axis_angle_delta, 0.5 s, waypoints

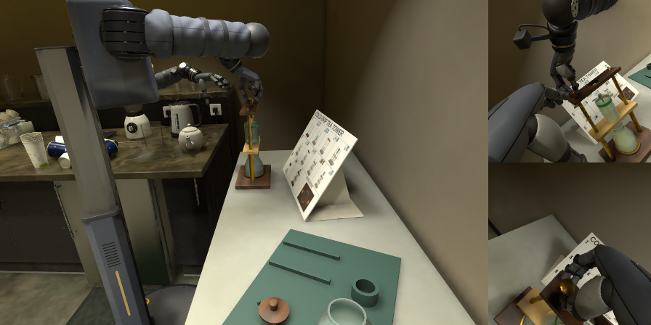R 512 115 1180, 0 0 -100, 98 -19 0, 17, tips 12 32 123, 24 64 125, 6 63 124, -10 43 56, -22 42 51. L 405 256 1191, 20 -52 -83, -53 65 -54, 96, tips 15 12 123, 21 -106 124, 4 -106 125, -13 -107 122, -28 -104 102. Camera 28 -992 1383, 34 86 -37, 92 -39 -7

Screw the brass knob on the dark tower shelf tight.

right position: 0.0 0.1 -0.1; rotation: 0.00 0.00 1.00 13.5; gripper: 0.2; thumb: 1.2 2.0 -0.7; index: -0.2 -1.1 -0.4; middle: -0.1 -0.9 -0.4; ring: 0.0 0.0 0.0; little: 0.0 0.0 0.0
left position: 0.0 0.0 0.0
